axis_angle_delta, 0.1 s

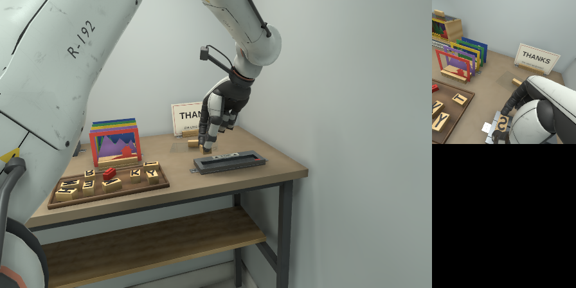R 708 -155 878, -21 31 -93, 96 26 -13, 19, tips 21 40 176, 22 96 177, 9 64 89, -14 61 80, -31 59 72. Camera -68 -178 1125, 95 -1 -31, -2 -100 -4

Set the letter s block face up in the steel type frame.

position: 0.0 -0.2 -0.8; rotation: 0.94 0.33 0.12 1.7; gripper: 0.4; thumb: 0.1 1.2 -0.3; index: 0.2 -1.3 -0.3; middle: 0.0 0.0 0.0; ring: -0.1 0.0 0.0; little: 0.1 0.0 0.0
